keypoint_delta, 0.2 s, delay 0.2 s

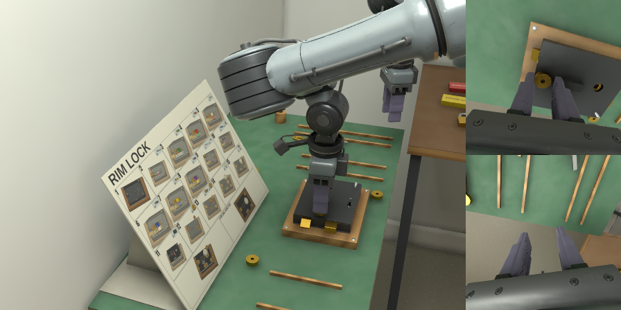R 370 694 1335, 0 100 0, -7 0 100, 40. L 170 749 1045, 0 100 1, 24 -1 97, 28. Base. Camera 826, -1 52 86, 100 2 0

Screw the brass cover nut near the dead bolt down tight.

R500500500 L500501500457500489543499509 B500500500
